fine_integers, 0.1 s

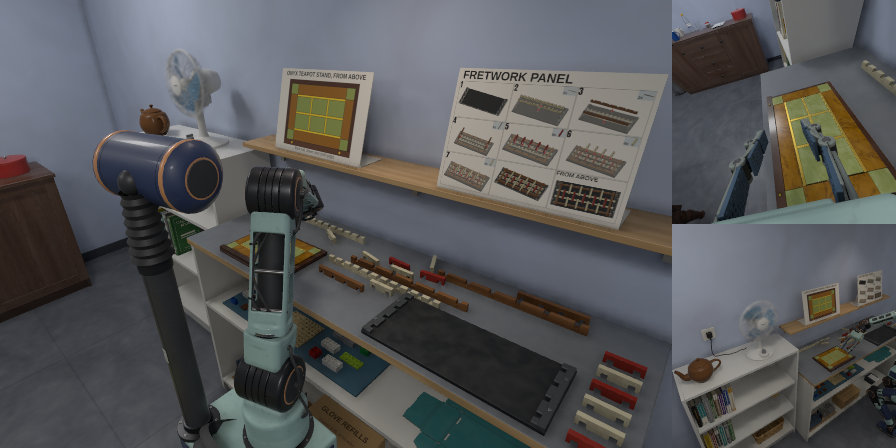R 368 466 112, -1 80 -61, 100 1 0, 60. Base. Camera -286 -521 694, 63 64 -43, 70 -72 -4
36804,46594,11170,-16560,-16813,-8221,5970,0,0,0

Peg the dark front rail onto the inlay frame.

done
